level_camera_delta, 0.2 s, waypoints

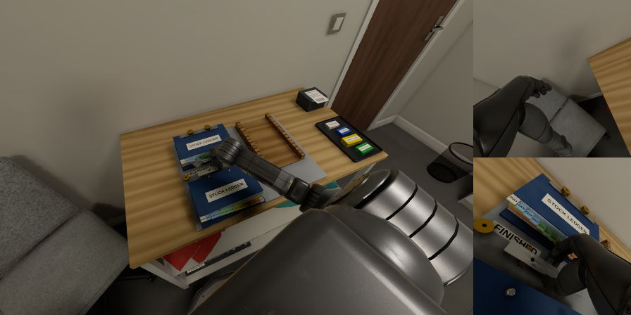R -76 633 479, 0 100 0, -41 0 91, 19, tips 15 30 124, 24 63 125, 6 63 125, -10 40 62, -21 39 56. L -465 221 235, 0 100 0, 62 0 -79, 96, tips 15 12 123, 21 -106 124, 4 -106 125, -13 -107 122, -28 -104 102. Base. Head -38 50. Camera 662, 0 77 64, 100 0 0

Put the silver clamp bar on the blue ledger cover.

R500479501500500500485t502521493i499490497m500490496r500500497l500500498 L500500500 B500500500
